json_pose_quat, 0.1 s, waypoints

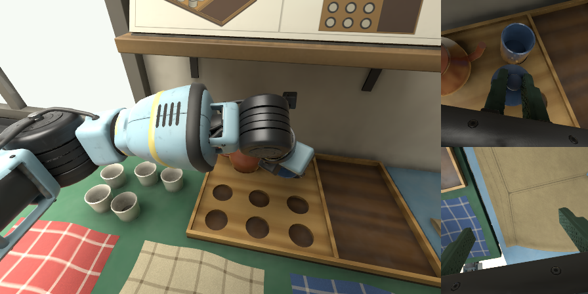R 383 -485 1025, 0 0 -100, 0 -100 0, 110. L 581 -65 888, 55 -33 -77, -52 -86 0, 19. Base. Head 12 40. Camera 231 17 1206, 75 15 -64, 20 -98 0
{"right": {"position": [0.383, -0.485, 1.025], "rotation": [0.000, 1.000, 0.000, 0.000], "gripper": 0.110}, "left": {"position": [0.581, -0.065, 0.888], "rotation": [0.092, 0.906, -0.251, 0.329], "gripper": 0.019}, "base": [0.000, 0.000, 0.000], "head": [0.201, 0.700]}

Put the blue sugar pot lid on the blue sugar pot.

{"right": {"position": [0.383, -0.484, 1.026]}, "left": {"position": [0.615, -0.089, 0.888], "rotation": [0.091, 0.905, -0.247, 0.335], "gripper": 0.017}}
